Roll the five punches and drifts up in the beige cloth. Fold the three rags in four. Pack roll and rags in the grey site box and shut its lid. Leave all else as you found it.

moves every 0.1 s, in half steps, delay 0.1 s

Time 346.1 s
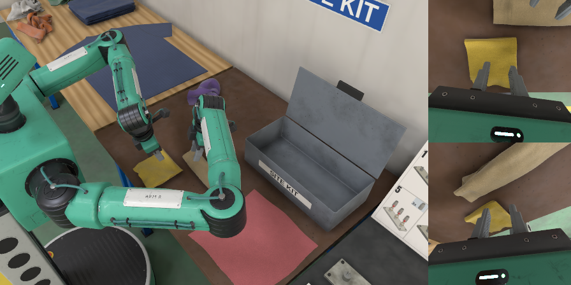C545 R480722458474597498520503402034e502670366 L449722459520596520544509411035e406662533

R524482518492534490503 L496482571495506504503
R523486519492532490500 L497484570495506504500
R520488518494532490500 L498486565495504504500
R519492516494532491500 L499490563497504503500
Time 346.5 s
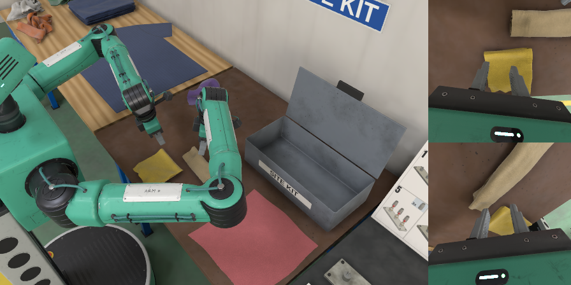C545 R486719463480598498494496400037e502667370 L449719475518597515540506408038e395663547

R517494515495530493500 L500494560499506503500
R515496516495528493500 L499498558498506505500
R516498518497528493500 L500498556498504505500
R514498518497528493500 L500500556499504503500e466502524
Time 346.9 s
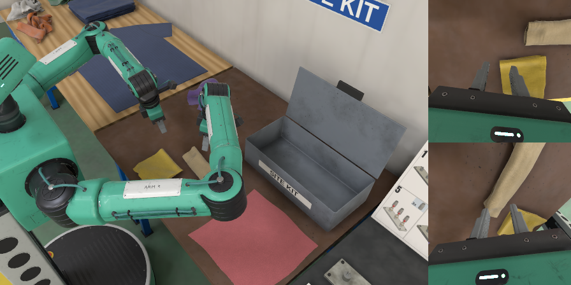C545 R490718466485599498471494405037e502665373 L450718488515598512536506407038e386665555

R512498519497530493500e498486522 L501500558499506503500
R510498520497530493500 L502500559498506505500
R511498522497530493500 L503502561498506505500
R511498523497530493500 L505504561498506505500
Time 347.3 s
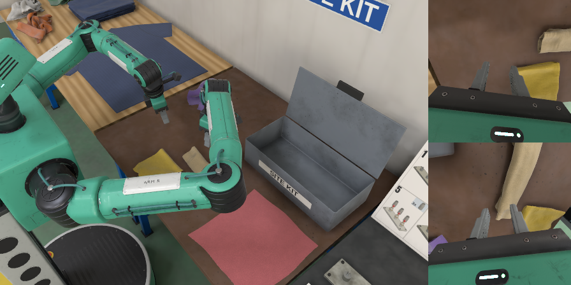C545 R494718470490599499449494414037e502662377 L451718501512599509531505405038e379666561

R509498522499530492500 L506504558498506505500
R507498523500530494500 L505502556499506503500
R507498523500530494500 L505502556499506503500
R506498526500530494500 L505504556499506503500
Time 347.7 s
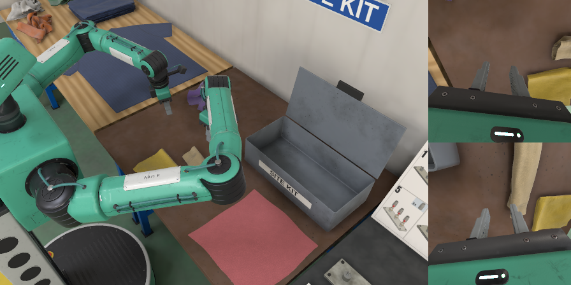C545 R496718476494600499430495429037e502661382 L453719514509599507527504404038e373668565

R506498526500530494500 L507506555498506505500
R505498524500530496500 L508506553498504505500
R505498524500532496500 L508504548499504503500e490504506
R505498524499530496500 L508504546499504503500e494500502
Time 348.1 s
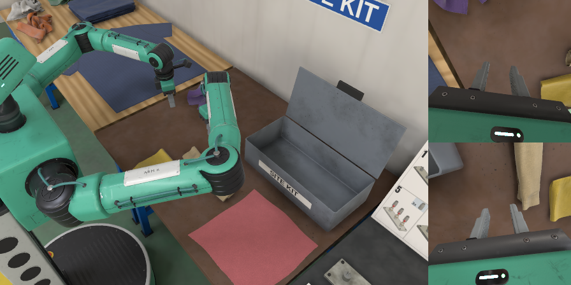C545 R498718482498600500413499450037e501659389 L455721528506600505522503403038e368670567

R503498525499528498500e495496530 L509506544499504503500
R504500522501528497500 L510506541499504503500
R503498525501528497500 L511504539498504501500
R501502525500530500500 L512508536498504501500
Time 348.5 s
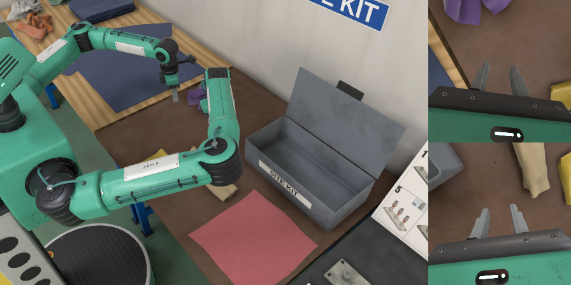C545 R500718488500600500404500470037e500658394 L458723537504600503519502402038e367671568

R500502528500530500500 L514510535499502503500
R499506530500532500500 L515512537501502502500
R496508534500534500500 L515514537501502502500
R495510536501534497500 L517516536499502503500
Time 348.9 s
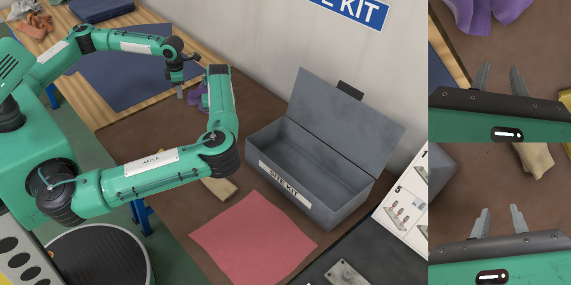C545 R500719494499600500400499492037e499658399 L461725545503600502517502401038e368673567

R495512536501532497500 L516518535498504501500
R495512536500532500500 L515518533
R492510535500530500500 L514516531500502500500
R494510533500528500500 L513516527499502503500
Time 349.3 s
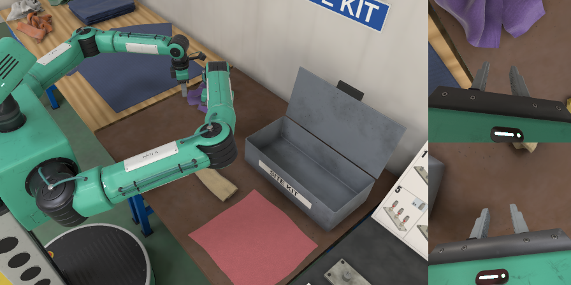C545 R499722502499600500401499517037e497659408 L465730553502600501515501401038e371675566

R494510528500524500500 L511514523
R494510522502520499500 L510512520
R494506517502516499500 L508508514500500500500
R497502510500510500500 L505504507500502500500
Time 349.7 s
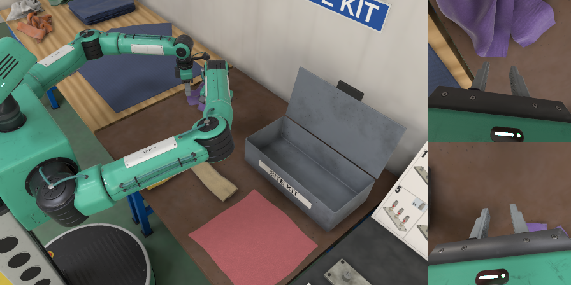C545 R498725509499600500406499534037e496661415 L468733558500600500514500401038e374677565

R498500505499506498500 L501502504
hold
hold
R499498498
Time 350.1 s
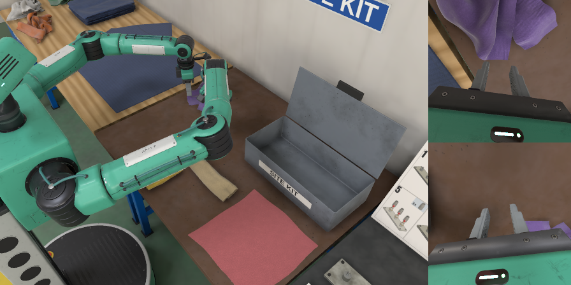C545 R498725510500600500408500538037e495661417 L468734559500600500513500401038e374678564

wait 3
R499498496 L499496496
R500498496
hold
L499498498
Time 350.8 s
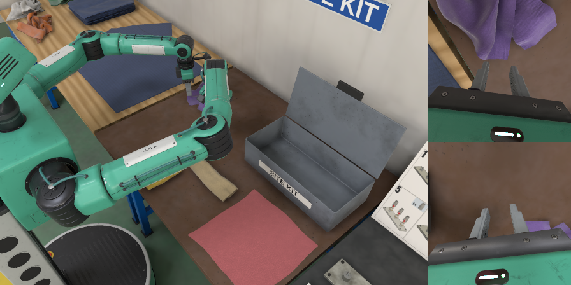C545 R498725510500600500408500538037e495661416 L468734559500600500514500401038e374678564

hold
L499500498
L499506498
L500514500500498500500
L501526502
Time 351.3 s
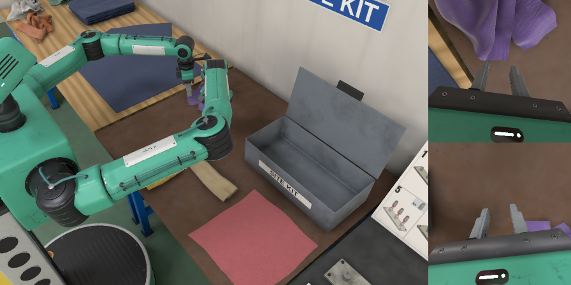C545 R498725510500600500408500538037e495661416 L469735559500600500514500401038e375678564

L501536504500496500500e511512496
Re498500505 L501538504500496500500e510514494
L503534501500496500500
L500528500
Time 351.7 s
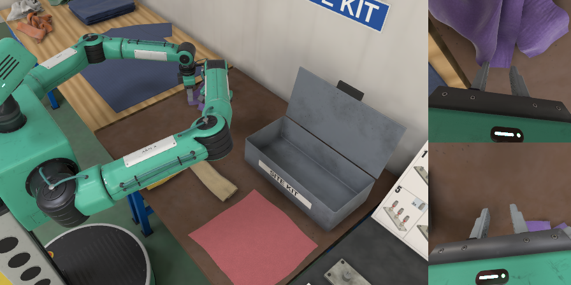C545 R498725510500600500407500538037e495660416 L469744560500600500517500401038e376682564

L500520500
L500508500
hold
hold
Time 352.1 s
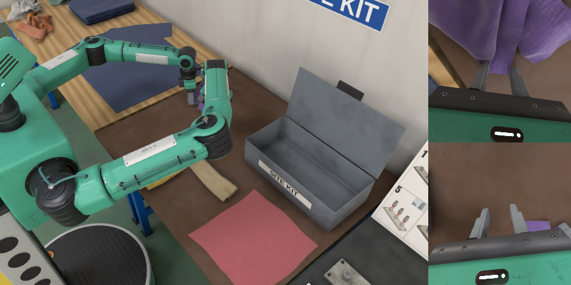C545 R498725510500600500407500538037e495660416 L470747560500600500517500401038e376684563

hold
L499498498
L499502498
L499506498
L497506499
L497504499
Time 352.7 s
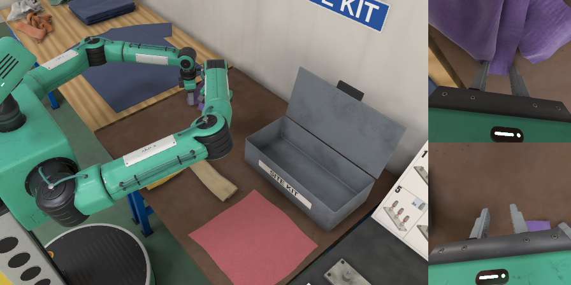C545 R498725510500600500407500538037e495660416 L470748560500600500517500401038e376684563

L499506498
hold
L497506499
hold
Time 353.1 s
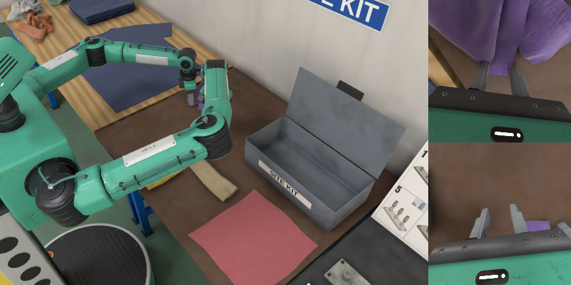C545 R498725510500600500407500538037e495660417 L470748560500600500517500401038e376684563

hold
L497506499498500501496
hold
L497506499
hold
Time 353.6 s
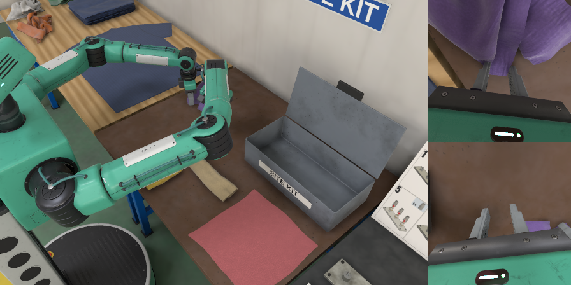C545 R498725510500600500407500538037e495660417 L470748560500600500517500401034e376684563

L497506499500500500496
hold
L497506499
hold
L497506499498500501497
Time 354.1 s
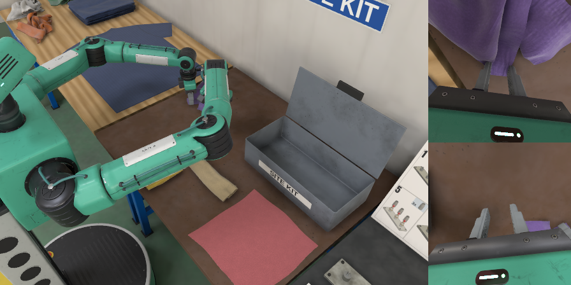C545 R498725510500600500407500538037e495660417 L470748560500600501517501401030e376684563

hold
L497506499
hold
L497506499498500501496
hold
